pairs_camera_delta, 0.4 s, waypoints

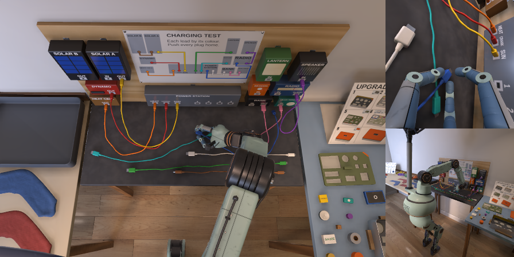R 33 16 1164, -72 -15 68, 16 -99 -5, 25, tips 0 -20 147, 18 10 147, -18 11 147. Base. Camera 1877, 1 -35 -94

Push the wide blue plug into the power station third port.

position x=-5 y=-6 z=+4 rotation rx=+0.1 ry=+0.2 rz=+0.5 grip=-13 thumb thumb_x=+0 thumb_y=+7 thumb_z=-2 index index_x=-8 index_y=-5 index_z=-3 middle middle_x=+8 middle_y=-5 middle_z=-3
